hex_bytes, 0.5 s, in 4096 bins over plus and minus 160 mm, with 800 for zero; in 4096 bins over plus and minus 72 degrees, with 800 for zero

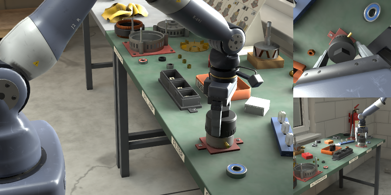R 184 583 1083, 0 100 1, -37 1 -93, 88. Camera 649, 0 43 90, 100 0 0

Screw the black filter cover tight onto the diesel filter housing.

7FF8018057FE7FB49B33D
